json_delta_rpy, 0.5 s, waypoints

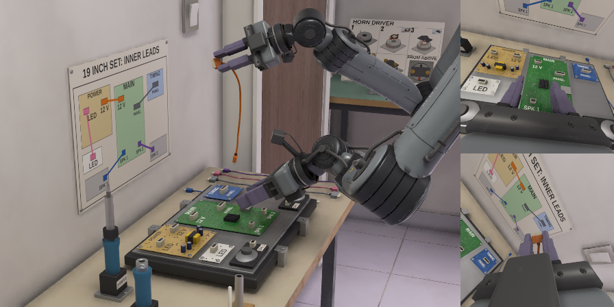R 628 -139 370, 92 10 -38, 39 -37 84, 23. L 521 22 116, 84 -7 -53, -8 -100 0, 54. Base. Camera 169 1344 645, 27 -91 -30, -96 -28 0

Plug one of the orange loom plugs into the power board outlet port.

{"right": {"position": {"x": 13.9, "y": 166.0, "z": 9.6}, "rotation": {"roll": 0.0, "pitch": 0.0, "yaw": -0.1}, "grip": 0.00}, "left": {"position": {"x": -0.1, "y": -0.1, "z": 0.0}}, "base": {"forward": 0.1, "left": -0.1, "turn_left": 0.0}}
